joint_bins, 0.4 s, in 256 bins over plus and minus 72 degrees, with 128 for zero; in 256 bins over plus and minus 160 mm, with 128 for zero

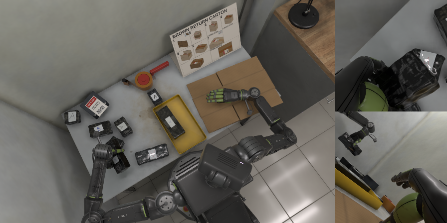R joints -19 49 15 103 144 -63 -101, 372 -274 73, 45 70 -55, 13 56 82, 96, tips 15 -15 120, 21 106 124, 4 106 125, -13 107 122, -28 104 102. L joints 93 76 -83 117 91 -104 127, 374 339 139, -5 -51 -86, -3 -86 51, 64, tips 16 -4 125, 21 -83 125, 4 -83 125, -13 -83 122, -27 -85 110. Torso joints 300. Base. Camera 52 121 1482, 27 -9 -96, -51 -86 -6

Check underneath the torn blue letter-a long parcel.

128 128 128 128 128 128 128 255 128 128 128 128 128 128 128 128 128 128 128 128 128 128 128 133 120 127 122 146 140 124 132 128 128 128 128 128 128 128 128 128 128 128 128 128 128 128 128 128 128 128
